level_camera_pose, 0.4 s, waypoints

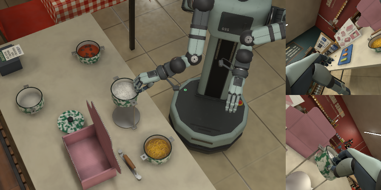R 8 1367 973, -45 88 -13, -86 -47 -20, 0, tips 14 35 103, 18 45 105, 4 43 105, -10 47 102. L 376 1322 882, -10 93 -36, 26 37 89, 81, tips 13 10 103, 18 -89 104, 3 -89 105, -11 -90 102. Base. Camera 1574, 1 82 57, 100 -2 0
R502842493455588487414453480000t500500500i500500500m500500500r500500500 L594831470490593464526537589081t500500500i500500500m500500500r500500500 B500500500

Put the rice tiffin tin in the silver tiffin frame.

R502869494457589487413455480000t503539471i498473483m501486490r500496498
